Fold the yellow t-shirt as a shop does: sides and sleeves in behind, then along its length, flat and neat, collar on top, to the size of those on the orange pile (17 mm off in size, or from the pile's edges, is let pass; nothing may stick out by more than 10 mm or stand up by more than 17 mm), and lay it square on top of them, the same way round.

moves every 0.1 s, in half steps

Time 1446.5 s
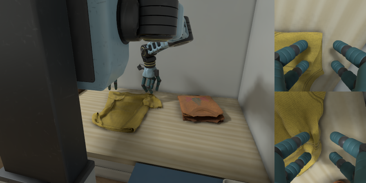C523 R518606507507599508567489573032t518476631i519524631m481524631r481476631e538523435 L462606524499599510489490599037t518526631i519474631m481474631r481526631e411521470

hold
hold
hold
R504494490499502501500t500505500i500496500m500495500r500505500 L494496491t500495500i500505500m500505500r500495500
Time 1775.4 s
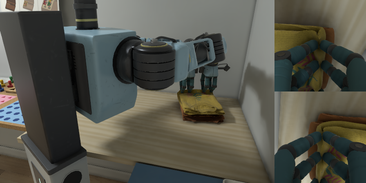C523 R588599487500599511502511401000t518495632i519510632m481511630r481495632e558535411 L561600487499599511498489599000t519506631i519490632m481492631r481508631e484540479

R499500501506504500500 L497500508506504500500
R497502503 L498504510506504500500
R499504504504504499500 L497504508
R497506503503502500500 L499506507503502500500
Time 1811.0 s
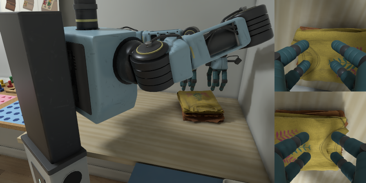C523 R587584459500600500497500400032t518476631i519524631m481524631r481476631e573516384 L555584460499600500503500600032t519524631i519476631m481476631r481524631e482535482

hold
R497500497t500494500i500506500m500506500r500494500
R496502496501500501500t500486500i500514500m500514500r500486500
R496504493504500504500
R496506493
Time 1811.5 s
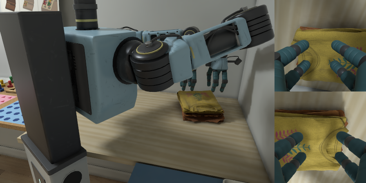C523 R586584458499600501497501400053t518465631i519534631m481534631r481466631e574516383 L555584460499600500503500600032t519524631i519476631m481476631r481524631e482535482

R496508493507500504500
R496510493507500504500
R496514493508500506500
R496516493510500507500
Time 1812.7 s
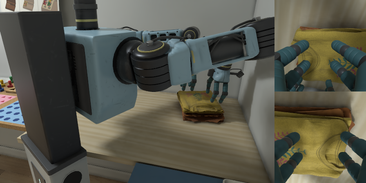C523 R586595455490599512496512401059t518462631i519538631m481538631r481463631e577522375 L555584460499600500503500600032t519524631i519476631m481476631r481524631e482536482

R497516500
R497512500
R496508499
hold
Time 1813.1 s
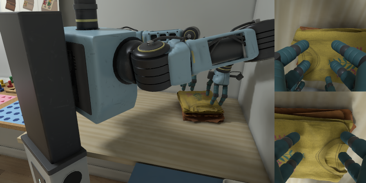C523 R586597455490599512496512401059t518462631i519538631m481538631r481463631e578523376 L555584460499600500503500600032t519524631i519476631m481476631r481524631e482536482

hold
hold
R500504500
R500512500
R499518501
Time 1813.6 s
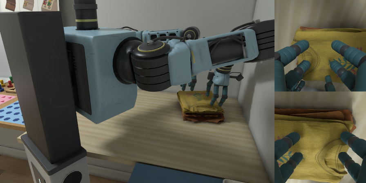C523 R586598455490599512496512401059t518462631i519538631m481538631r481463631e578524376 L555584460499600500503500600032t519524631i519476631m481476631r481524631e482536482

R499518501
R497516500
R497514500
R497512500
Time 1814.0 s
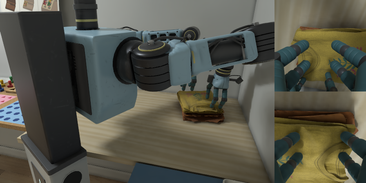C523 R586602456490599512496512401059t518462631i519538631m481538631r481463631e578525376 L555584460499600500503500600032t519524631i519476631m481476631r481524631e482536482

R497508500
hold
R497502497
hold
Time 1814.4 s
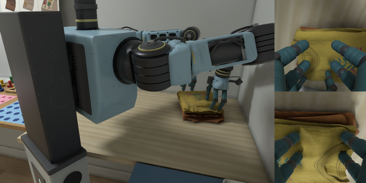C523 R586603456490599512496512401059t518462631i519538631m481538631r481463631e578526377 L555584460499600500503500600032t519524631i519476631m481476631r481524631e482535482

R497500494
R499498493
R497498491
R499498493
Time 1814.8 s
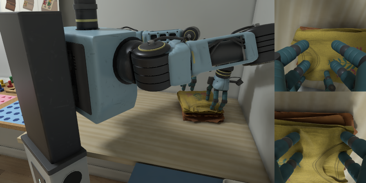C523 R586603455490599512496512401059t518462631i519538631m481538631r481463631e578526376 L555584460499600500503500600032t519524631i519476631m481476631r481524631e482536482

R497498494
R499498496
R499498496
hold
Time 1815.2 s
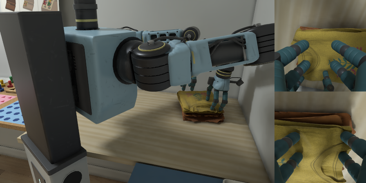C523 R586603454490599512496512401059t518462631i519538631m481538631r481463631e578526375 L555584460499600500503500600032t519524631i519476631m481476631r481524631e482536482

hold
hold
R496494499501500501500
R497488500
R497482500503500503500
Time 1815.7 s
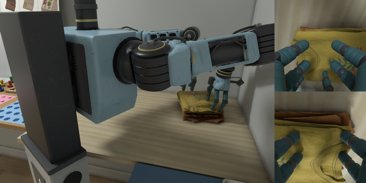C523 R586603454490599512496512401059t518462631i519538631m481538631r481463631e578526374 L555584460499600500503500600032t519524631i519476631m481476631r481524631e482536482

R497478503504498501500
R497480506507498504500
R497486508507498504500
R497496508507500504500
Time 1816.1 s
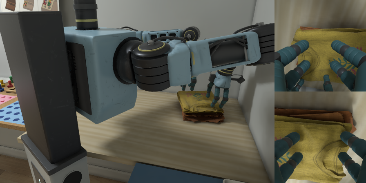C523 R586599455487598516497515401059t518462631i519538631m481538631r481463631e578525373 L555584460499600500503500600032t519524631i519476631m481476631r481524631e482536482

R497502508507500504500
R497510506
R499514504504500501500
R497514503
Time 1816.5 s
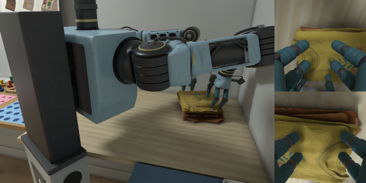C523 R586601456485597519497518402059t518462631i519538631m481538631r481463631e579527373 L555584460499600500503500600032t519524631i519476631m481476631r481524631e482536482

R496512501
R497510500
R497508500
hold
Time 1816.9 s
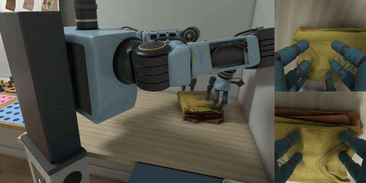C523 R586603456485597519497519402060t518462631i519538631m481538631r481463631e579528373 L555584460499600500503500600032t519524631i519476631m481476631r481524631e482535482

hold
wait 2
R497500497
hold
hold
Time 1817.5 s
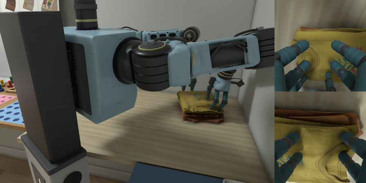C523 R586603456485597519497519402059t518462631i519537631m481538631r481463631e579528373 L555584460499600500503500600032t519524631i519476631m481476631r481524631e482536482

R499500496
R497500494i500501500
R497500491
R497500491i500502500
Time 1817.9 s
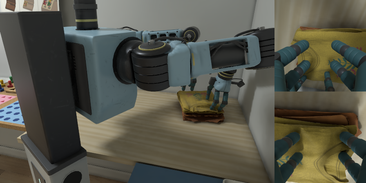C523 R586603455485597519497519402058t518462631i519536631m481538631r481463631e579528372 L555584460499600500503500600032t519524631i519476631m481476631r481524631e482536482

R499500493i500503500
R497500494
R497500494
Ri500504500
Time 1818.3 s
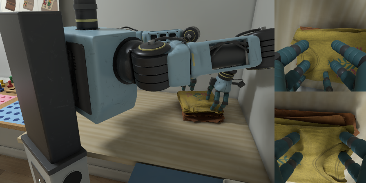C523 R586603454485597519497519402058t518462631i519536631m481538631r481463631e579528371 L555584460499600500503500600032t519524631i519476631m481476631r481524631e482536482

R499498496
Ri500505501
hold
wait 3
R496496499
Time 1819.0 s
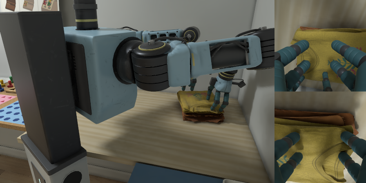C523 R586603454485597519497519402060t518462631i519538631m481538631r481463631e579528371 L555584460499600500503500600032t519524631i519476631m481476631r481524631e482536482

R496494499
R497490500i500503500
R497484500
R497480500i500500499
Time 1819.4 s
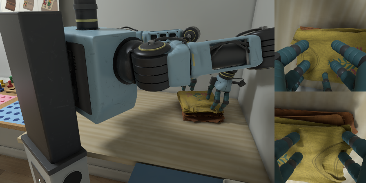C523 R586602454485597519497519402062t518462631i519540632m481538631r481463631e579527371 L556584460499600500503500600032t519524631i519476631m481476631r481524631e482536482

R497476500i500498499
R497474500i500498500
R497474500499500499500e497484506
R496478501496500499500i500499500
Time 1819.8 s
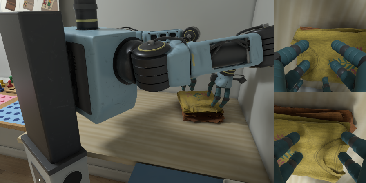C523 R586598454486597519497519402061t518462631i519539631m481538631r481463631e579525370 L555584460499600500503500600032t519524631i519476631m481476631r481524631e482536482

R497478503493500496500
R497476506490500493500
R499470507487502490500
R496468510486502489500
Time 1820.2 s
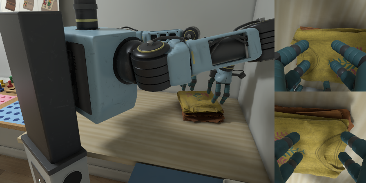C523 R586594454489598514497514401060t518462631i519538631m481538631r481463631e578522373 L555584460499600500503500600032t519524631i519476631m481476631r481524631e482535482

R496464510485502487500
R496462513485500487500
R497464514486500489500
R496468516487500490500
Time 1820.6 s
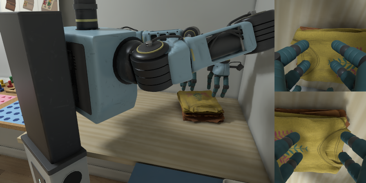C523 R586588456496600505497505400060t518462631i519538631m481538631r481463631e576518379 L555584460499600500503500600032t519524631i519476631m481476631r481524631e482535482

R496474513490500493500
R497478511493500493500
hold
hold
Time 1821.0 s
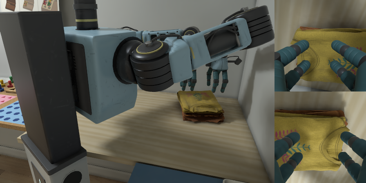C523 R587584458500600500497500400060t518462631i519538631m481538631r481463631e574516383 L555584460499600500503500600032t519524631i519476631m481476631r481524631e482535482

hold
hold
R496496501t500488500i500512500m500512500r500488500 L496496501t500512500i500488500m500488500r500512500
R496494501t500476500i500524500m500524500r500476500 L497494503501500499500t500524500i500476500m500476500r500523500
R497490503t500475500i500526500m500526500r500474500 L497490503t500533500i500467500m500467499r500533500
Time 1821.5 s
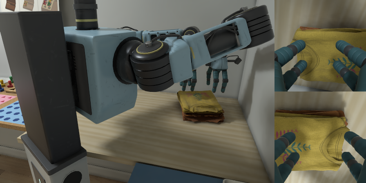C523 R586584458500600500497500400082t518450632i519548632m481548632r481452632e574516383 L555584460499600500503500600053t519535632i519466632m481466632r481534631e482535483

R497490503 L497490503t500527500i500468499m500468499r500531500
R496488504503500500500 L496490504503500500500t500517500r500522499
R496488504 L497488506t500510499i500489499
R497486506 L497486506
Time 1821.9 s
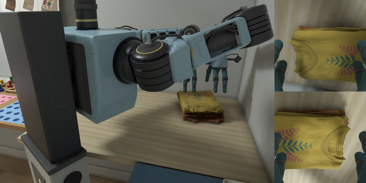C523 R586582459500600501497501400112t518434631i519566631m481566631r481435631e573516383 L555582461500600501503499600112t519564632i519435631m481435631r481565631e482534483

R497486506503500500500 L497484506
R496484507 L496484507503502500500
R496482507503500500500 L496482510
R497480508503500500500 L496482510504500499500
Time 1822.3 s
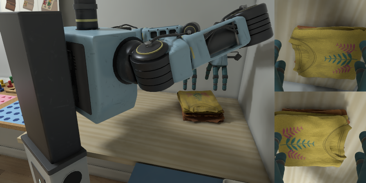C523 R586580460500600502497502400112t518434631i519566631m481566631r481434631e573515384 L555580462500600502504498600112t519566631i519434631m481434631r481566631e482533483

R497478508 L496480510504500499500
R496478510504500499500 L497478508
R496478510504500499500 L497478508503500500500
R496478510 L497478508503500500500
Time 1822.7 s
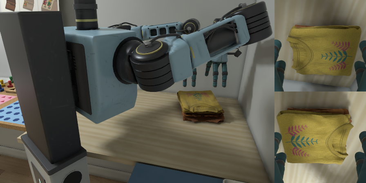C523 R586576462500600505497505400112t518434631i519566631m481566631r481434631e573514384 L555576464500600504504496600112t519566631i519434631m481434631r481566631e482531483

R496478510503500500500 L496478510504500501500
R496478510503500500500 L496478510
R496478510506500500500 L496478510504500499500
R497478508 L497480508504500499500
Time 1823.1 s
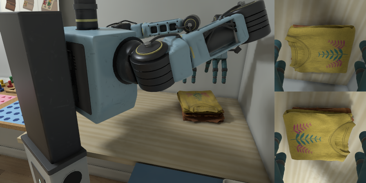C523 R586573464500600507497507400112t518434631i519566631m481566631r481434631e572513385 L555573466500600506504494600112t519566631i519434631m481434631r481566631e482529482

R497480508 L497480508
R496482507503500500500 L497482508503500500500
R496484507 L496484507503500500500
R496484507 L496486507
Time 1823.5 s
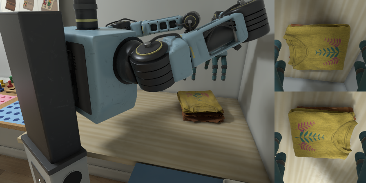C523 R586570466500600508497508400112t518434631i519566631m481566631r481434631e572512385 L555570467500600508504492600112t519566631i519434631m481434631r481566631e482527482

R497486506503500500500 L497486506503500500500
R496488504 L497488506
R497490503 L496490504
R497490503501500499500 L496490504501500499500
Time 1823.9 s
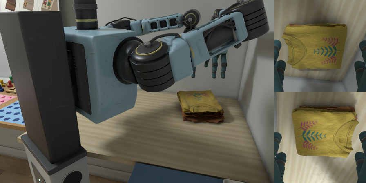C523 R586567467500600510497510401112t518434631i519566631m481566631r481434631e571512386 L555568468500600509504491599112t519566631i519434631m481434631r481566631e482526482

R497490503
L496494501
hold
hold
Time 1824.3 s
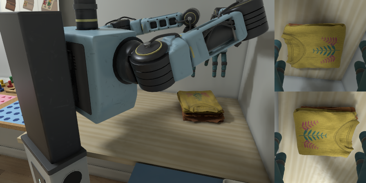C523 R586566467500599510497510401112t518434631i519566631m481566631r481434631e571511386 L555567469500600510504490599112t519566631i519434631m481434631r481566631e482525482

L497498500
hold
hold
hold
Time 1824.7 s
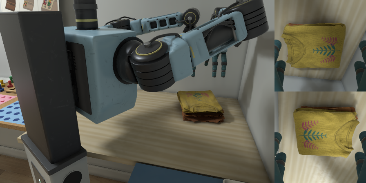C523 R586566467500599510497510401112t518434631i519566631m481566631r481434631e571511386 L555567469500600510504490599112t519566631i519434631m481434631r481566631e482525482

hold
hold
hold
hold
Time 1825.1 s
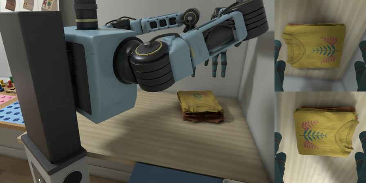C523 R586566467500599510497510401112t518434631i519566631m481566631r481434631e571511386 L555567469500600510504490599112t519566631i519434631m481434631r481566631e482525482

done
